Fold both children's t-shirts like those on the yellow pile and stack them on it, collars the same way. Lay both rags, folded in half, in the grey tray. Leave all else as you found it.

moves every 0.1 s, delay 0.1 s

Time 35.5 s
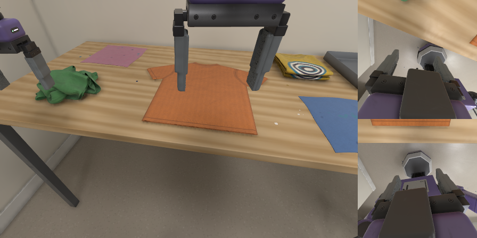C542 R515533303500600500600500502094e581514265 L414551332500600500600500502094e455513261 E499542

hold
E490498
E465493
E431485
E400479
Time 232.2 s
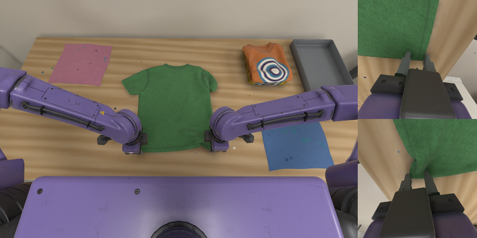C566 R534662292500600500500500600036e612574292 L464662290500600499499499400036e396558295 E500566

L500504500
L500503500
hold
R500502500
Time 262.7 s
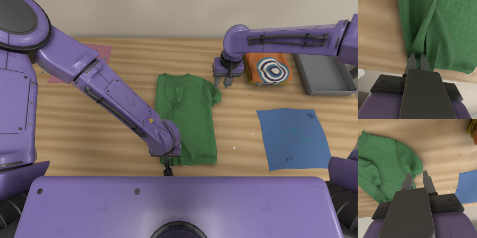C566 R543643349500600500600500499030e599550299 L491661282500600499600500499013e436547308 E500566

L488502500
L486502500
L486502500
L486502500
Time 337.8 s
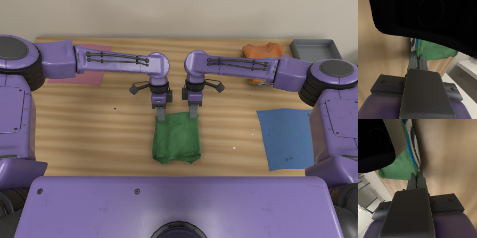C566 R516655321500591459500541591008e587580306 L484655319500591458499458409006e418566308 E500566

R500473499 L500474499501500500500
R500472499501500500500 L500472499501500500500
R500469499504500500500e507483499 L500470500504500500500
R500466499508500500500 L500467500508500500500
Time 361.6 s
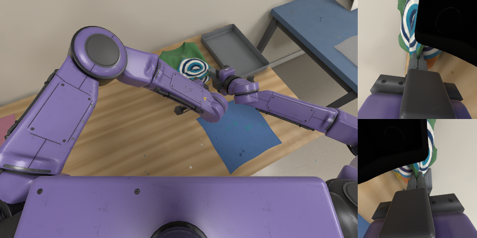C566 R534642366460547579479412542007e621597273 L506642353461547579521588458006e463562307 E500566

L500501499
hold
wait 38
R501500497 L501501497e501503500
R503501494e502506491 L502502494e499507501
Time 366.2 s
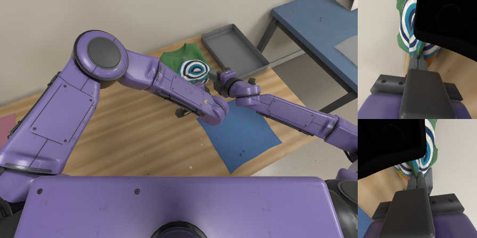C566 R535643364461547579479412542007e621600269 L507643350461547579521588458006e462565308 E500566

hold
hold
hold
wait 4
R500500500500500500514 L500500500500500500514
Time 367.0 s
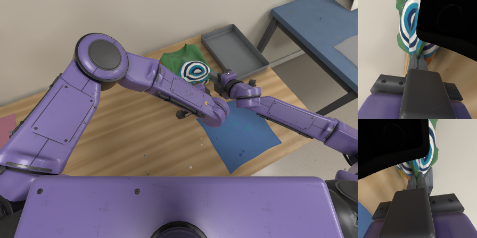C566 R535643363461547579479412542007e621600268 L507643350461547579521588458006e462566308 E500566

hold
hold
R500499500
hold
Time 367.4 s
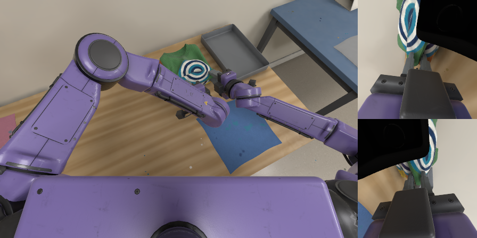C566 R535643363461547579479412542021e621600269 L507643350461547579521588458020e462566308 E500566

hold
hold
hold
hold
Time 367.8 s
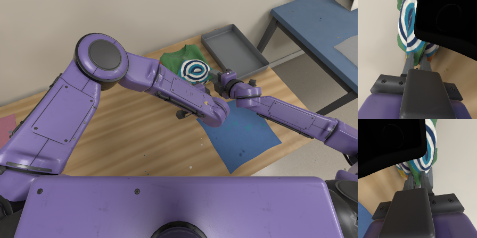C566 R535643363461547579479412542021e621600268 L507643350461547579521588458020e462566308 E500566

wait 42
L500499500
R500499499 L500498499
R501498497 L501498497
R502498495499500499500 L502498494499500500500
R504498491 L505497490499500499500
R506497487498500499500 L507497486498500499500
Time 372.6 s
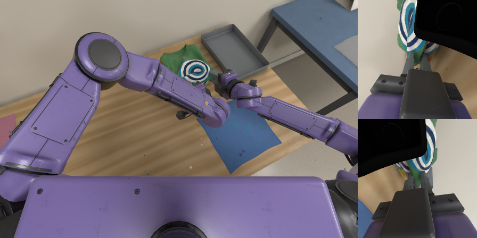C566 R536643362461548579479412543021e622600268 L507643349461548579521588457020e462565308 E500566

R508497484 L509496483
R508496483498500499500 L509496482498500499500e505498498
R507494484496501498500 L508494483496501498500
R505492485493502497500 L505492485493501497500
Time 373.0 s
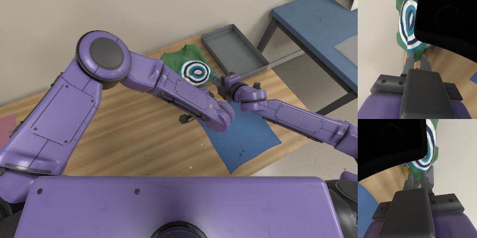C566 R538641357462550578478413545021e625596265 L510641343462550578522587455020e464564307 E500566

R503488486492502496500 L503488487492502496500
R501484486491503496500 L501485487491503496500
R501481486491503496500 L500481487491503496500
R500479486491503496500 L499480487491503496500
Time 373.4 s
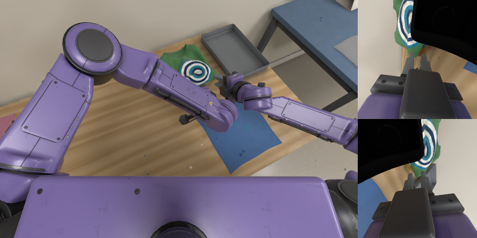C566 R539637352466559574476419553021e627592265 L511637338466559573525581446020e460559308 E500566

R499484489493502496500 L499483491493502497500e483490503
hold
hold
R500499499499500500500
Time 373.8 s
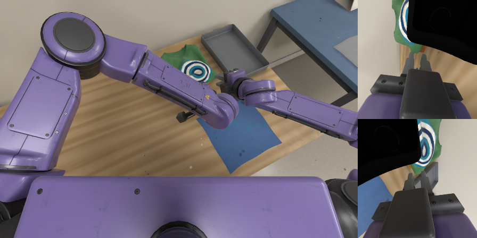C566 R539633349470564571474423559021e627590266 L511633336469564570526577441020e455557309 E500566

hold
L500500499
hold
R498497506501499500486 L499497504501500500487
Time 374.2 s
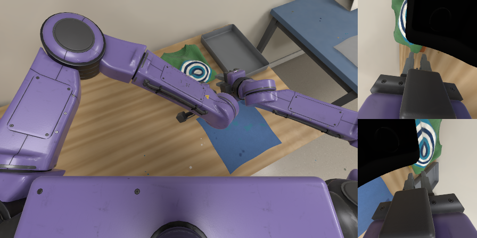C566 R539633349469564570474423559021e627590266 L511633336469564570526577441020e455557309 E500566

R495491516503499501500 L497491515503499501500
R491487526505498502500 L495487525505498502500
R489486531506497503500e490509515 L494486530506497503500e498498501
R488489531507497503500 L493490530506497503500
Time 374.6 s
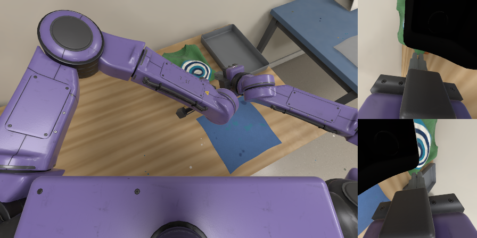C566 R537630356467561572474421555003e625591270 L510630342467561572525579445004e455556309 E500566

R489493529507497503500 L493493528507497503500
R489498526507497503500 L492498525507497503500
R489504524507498503500 L491504523507498503500
R490511521507499504500 L490511521507499503500e503511501
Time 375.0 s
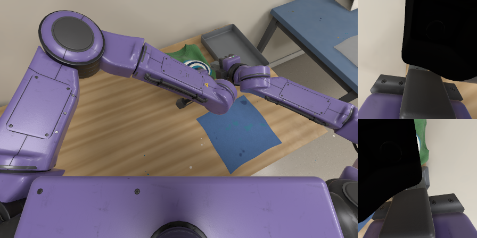C566 R533628365463554575475416548003e622594274 L507628351462554575525584452004e455557309 E500566

R491518518507500504500 L491517518507500504500e502517502
R493522513506500503500 L493522513506500503500e506518501
R496524508504500502500 L496524508e505519501
R498526504 L498526504
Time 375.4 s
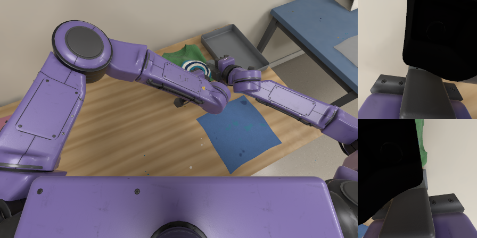C566 R531635370461548579478412543003e618600275 L505635356460548578522588458004e457562309 E500566

R499527501 L499527501
R499528500 L499529501
R499528500e494516496 L499527501
R500525500 L500524500
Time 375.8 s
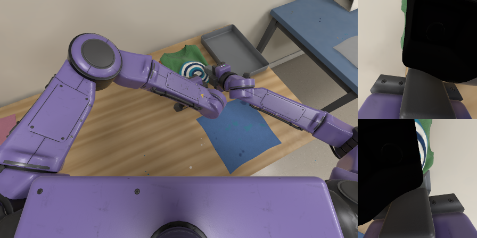C566 R531643370460547579479412542003e617603274 L505643356460547579521588458004e458567309 E500566

R500520501 L500519500500501500500
R500513501 L500514500
hold
R500510501
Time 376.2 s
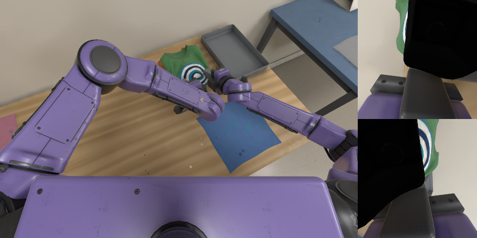C566 R531647371460546580479411541002e615606275 L505647357461545580520589460002e461571310 E500566

hold
hold
hold
hold
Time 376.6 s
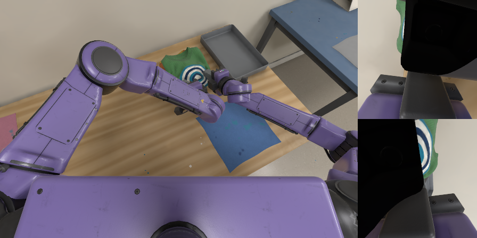C566 R530647371460546579479411541002e615606275 L505647357461546580520589459002e461571310 E500566

hold
hold
hold
hold
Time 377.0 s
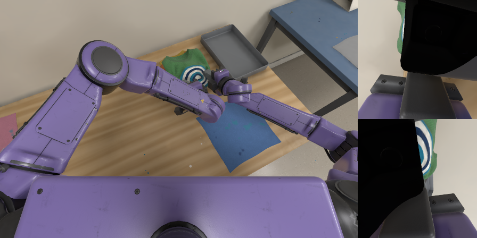C566 R530647371460546579479411541002e615606275 L505647357461546580521589459002e460571310 E500566

hold
hold
hold
hold
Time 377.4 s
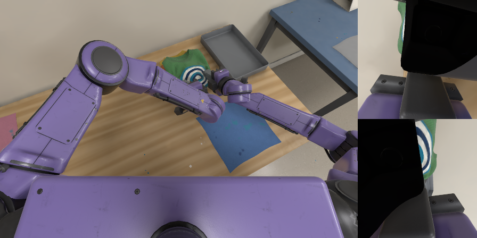C566 R530647371460546579479411541002e615606275 L505647357461546580521589459003e460571310 E500566

hold
hold
hold
hold
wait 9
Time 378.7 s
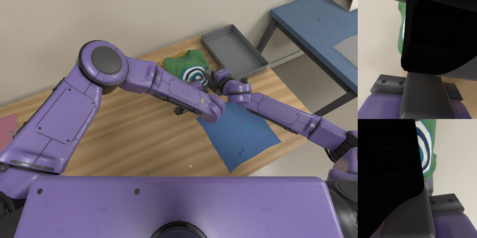C566 R530647371460546579479411541002e615606275 L505647357461546580521589459003e460571310 E500566

hold
hold
hold
hold
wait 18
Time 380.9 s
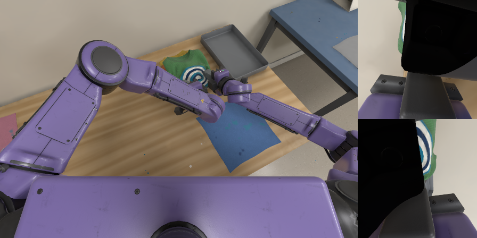C566 R530647371460546579479411541002e615606275 L505647357461546580521589459003e460571310 E500566

R501505507 L495506506
R502501507 L495502506
R503496507 L495497506
R503491505 L495491504e493494503
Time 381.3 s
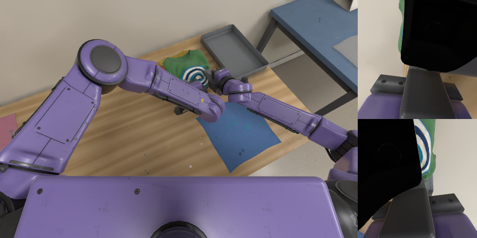C566 R531646370460546579479411541003e616605274 L505646356461546580521589459003e460569309 E500566

R502485502 L496485501
R502479499e506491500 L497480498499499500497
R502472496499500499500e508488501 L499473494498500499500
R503467492497500498500e509484502 L501467492497500498500
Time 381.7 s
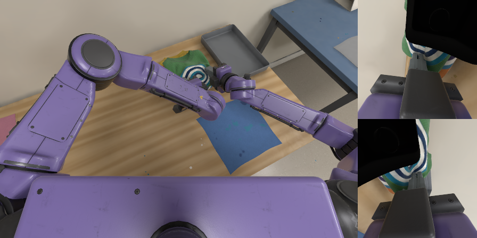C566 R532641369461547579479412542003e618602273 L504640355461548579521588457000e457566309 E500566

R502462489495500498500 L502463488496500498507
R502462484494501497500 L503462485495500498500
R502465480492503496500 L502465482492503497500
R503470475490506496500 L502469479490506496500e475477500
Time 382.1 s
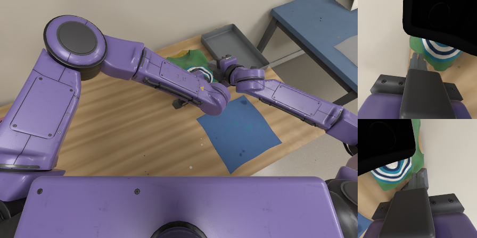C566 R533630366462552577477415547003e620597274 L505630351462552577523585453004e455559309 E500566

R504474470488509495500 L501473477488508495500e470480500
R504477465487510495500 L500477474488509495500e468485500
R504481459487510495500 L499480471488510495500e469487499
R504484457488510495500 L499484470488510496500e470491499
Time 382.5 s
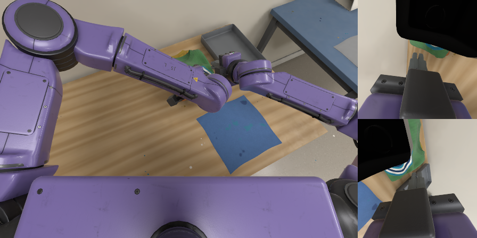C566 R534620355473564572478424561003e622590275 L505620342474565572522576439004e444550309 E500566

R504490467491507496500 L499489477491507497500
R502495481
R501499493498502499500
hold
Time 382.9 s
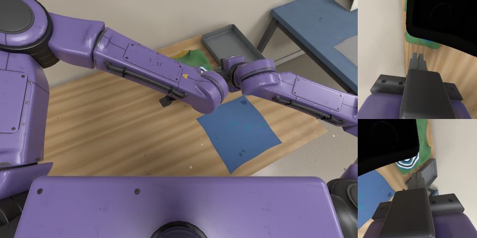C566 R535618347480570568479429567003e623589276 L505618337480571568520571432004e438549309 E500566

L501501500
R500500500
R504504499498499499500 L504504496498499499500
R510511497495497498500 L511511492495497498500
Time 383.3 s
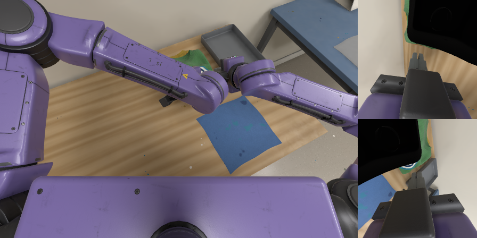C566 R535618346480571568479429568003e623589276 L505618337480571568521571432004e439549309 E500566

R517518495492496497500 L518519488492496497500
R519523494490494497500 L522523486490495496500
R519526495489494496500e507498488 L521526486489494496500e518518503
R516527496489494496500 L518527487489494496500e516520503
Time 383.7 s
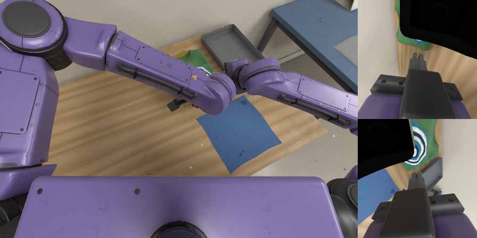C566 R540625345479578559473437573003e625587272 L511624333479578559527563427004e444552309 E500566

R512528497489494496500 L514529490489494496500e512522503
R509529498489494496500 L510529493489494496500e507523503
R506531498489494496500 L506531495489495495500e502523503
R503533500489496496500 L503533498490496495500e498525503
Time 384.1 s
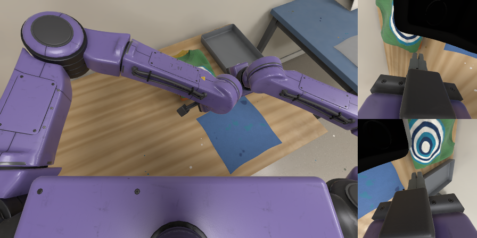C566 R544632344479584549466446577003e626587271 L515632330479584549533554423004e448557310 E500566

R500535501490497495500 L500536500490497495500e494528503
R499537502490498495500 L499537501490498495500e492530503
R498537503491498495500 L499537501491498495500
R498537503491498495500 L499536501491498495500
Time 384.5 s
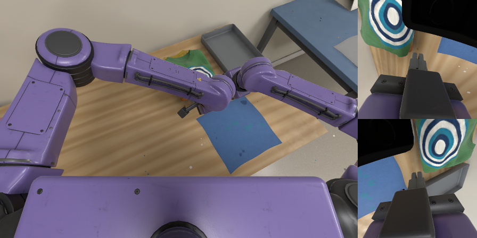C566 R544645344482591537461459582003e622592275 L516645330482591537539541418004e446568311 E500566

R498534504492498496500 L499534502492498496500e493526499
R498531504e489513508 L499531503e497523499
R497527504 L498527503e500519499
R497523504 L498523504e501514499
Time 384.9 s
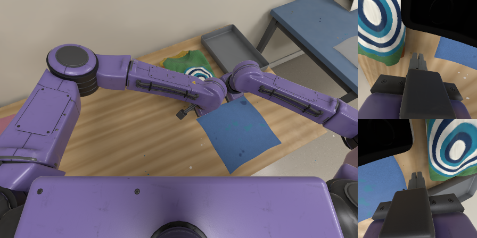C566 R543656346485594530458466584003e618596278 L515656331485594530542534416004e445576311 E500566

R498515506 L497515505e499510499
R497508507 L496508507
R495503508 L495503509
R494501510 L494501510
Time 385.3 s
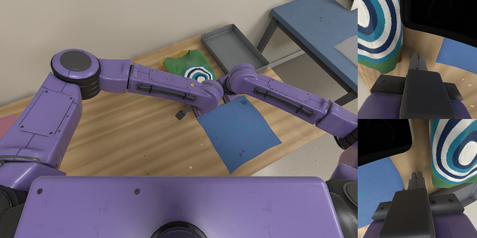C566 R542660348485594530458466584003e616598279 L514660333485594530542534416004e444578310 E500566

R494499511 L494500511
R495499512 L494499511
R495499511 L495499511
R494498511 L495498511
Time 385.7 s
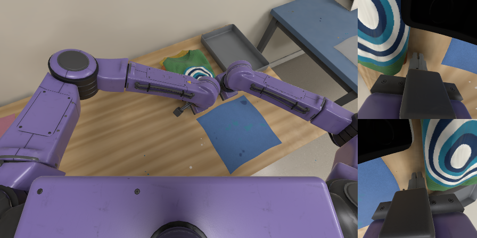C566 R541660351485594531458466584003e614598281 L512660336485594530542534416004e443578310 E500566

R495497510 L495498510
R495496510 L495497510
R495496509 L495496509e495501500
R496495509 L495495509
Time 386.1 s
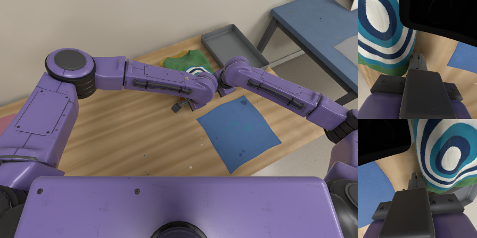C566 R539659355485594530458466584003e611598284 L511659340485594531542534416004e441578311 E500566

R496495507 L496495507
hold
hold
hold
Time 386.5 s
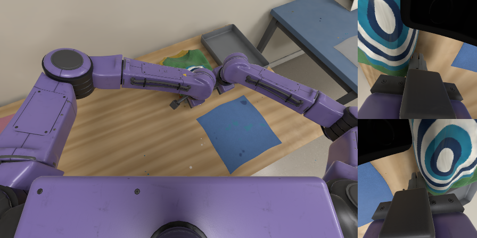C566 R538658356485594531458466584003e610598286 L510658341485594530542534416004e440578311 E500566

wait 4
L500500500
hold
R501499499501500501500 L501500498501500501500
R504498493504500502500e510503488 L504498493504500502500
R507496486508500504500 L507496486508500504500
R509495481510500505500 L509494481510500505500
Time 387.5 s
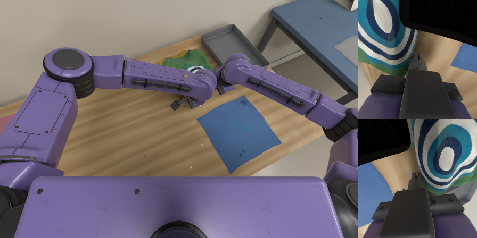C567 R539657355483593534459462583003e613598283 L511657340483593534542538417004e442577310 E500566

R511494479511500505500 L510494479511500505500
R510494479511500506500 L510494479511500506500e524493498
R509495481510500505500 L509495481510500505500
R506497487 L506496487507500504500
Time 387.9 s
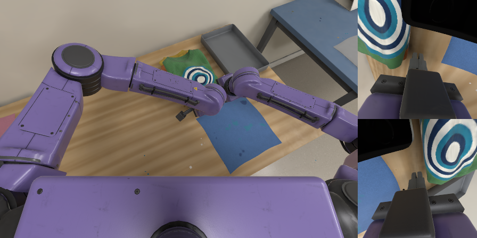C566 R542656348478587545461450577003e621596273 L514656333478587545539550423004e449574310 E500566

R503498493 L503498493504500502500
hold
hold
hold
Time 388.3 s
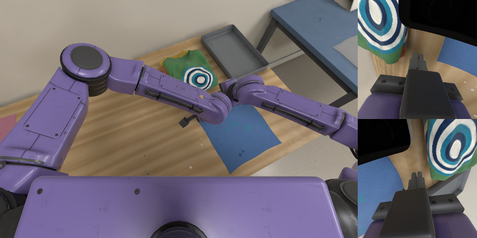C566 R543655347477585547462447576003e622596271 L515655331476585548538553424004e452574310 E500566

hold
R500500500501500500500
R500500500501500500540 L500500500500500500540
R501496498505500502540 L501496498504500502540
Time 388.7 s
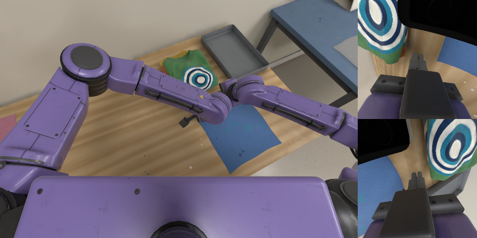C566 R543655347477585548462447576018e622596271 L515655332476585548538553424012e451574310 E500566

R503490495510500505540 L503489495510500505540
R504486493515500508537e516494474 L504485493516500508537
R503485493518500510500 L504485493519500509500
R502489494519500510500 L503489495519500509500
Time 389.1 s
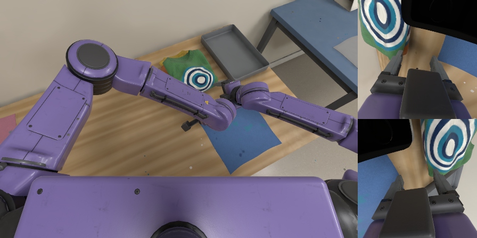C566 R544651345471576558466435568080e626593265 L516651330471576559534565432080e459570309 E500566

R500493497518500509500e507497482 L501493498518500509500e528499491
R499496500515499507500e506500482 L499496501515500508500e521507494
R498498500512499506500e502505486 L499498501512500506500e513512495
R495498501511498506500e498518480 L499499502510500505500e509512496
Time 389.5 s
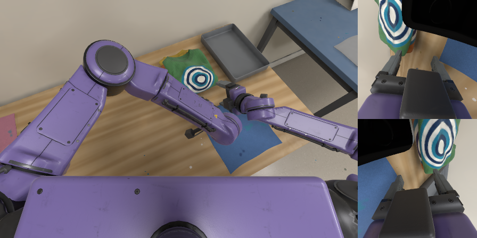C566 R544649345465561571473421555080e629593258 L516649330465561571528579445080e466570306 E500566

R495499501510499505500e492533471 L499500501510500505500e508513497
R496499502510499505500e483551457 L498500503510500505500e508513496
R502500503509501504500e481548457 L498500503511500505500e508514496
R505501503 L499499503510500505500e506513496
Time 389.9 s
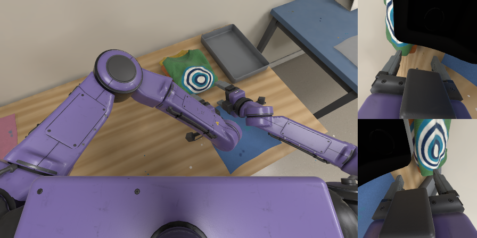C566 R542649345460551576476414546080e625606248 L515649330462551577523586455080e469575305 E500566

L499499502
hold
hold
hold
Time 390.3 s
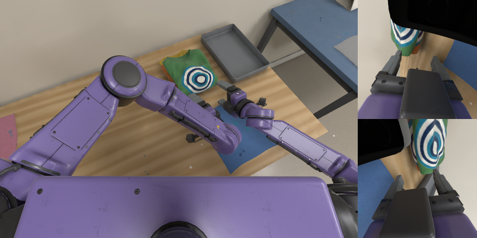C566 R543649346461549578478413544080e624609244 L515649331460545580520589460080e470577304 E500566

R500500500
R500500500500500500514 L500500500500500500514
R499501502 L499501502
R497501505 L497501505
R496501508 L495501508499500500500
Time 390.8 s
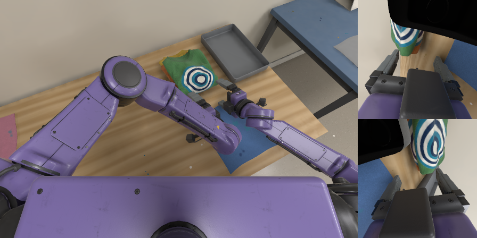C566 R543649346461549578478413544094e623609244 L515649331460545580520589460094e470577304 E500566

R494501509499500500500 L495501510499500499500
R494501511 L494501511
R494501511499500499500 L494501511499500499500
R494501513e491509509 L494501512
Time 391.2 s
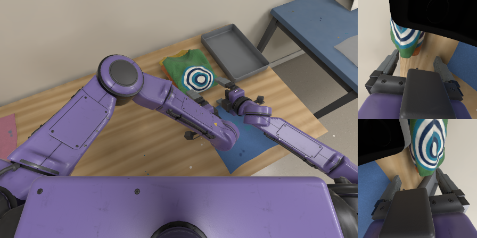C566 R542650349461549578478413544094e621611248 L513649334460546579521589459094e467577305 E500566

R493501514 L493500514
R493501515 L492500516e488502504
R491501516 L491501516e488503504
R492501516 L491501516e487503504
